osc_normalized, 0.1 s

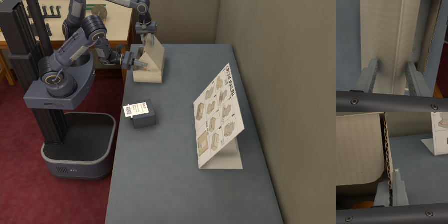R 506 -12 901, 98 -1 -19, -1 -100 0, 2. L 514 106 962, 9 0 -100, -100 1 -9, 41. Base. Camera 708 -1362 1873, -4 71 -70, 100 6 0

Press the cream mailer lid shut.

[-0.003, 0.001, 0.001, 0.008, 0.002, 0.010, 0.52, 0.002, 0.002, -0.002, 0.000, 0.000, 0.013, 0.32, 0.000, 0.000, 0.000]
